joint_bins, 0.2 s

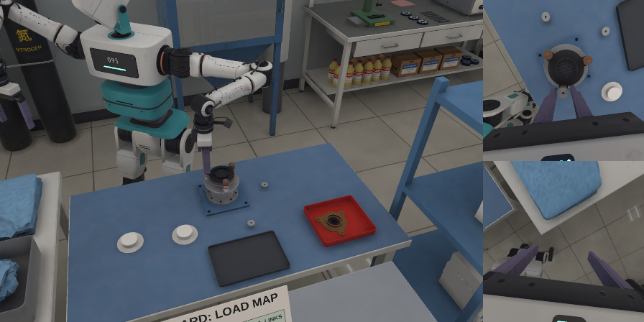R joints -26 130 23 115 -60 68 -144, 395 -321 226, 0 0 -100, 0 -100 0, 128. L joints 98 101 -99 126 88 -90 -40, 293 441 145, 0 0 -100, 91 42 0, 36. Torso joints 387. Base. Camera 1271 948 1068, -72 -27 -63, -35 94 0

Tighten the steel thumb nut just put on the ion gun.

128 128 128 128 128 129 128 255 136 128 122 128 127 126 214 72 127 128 128 128
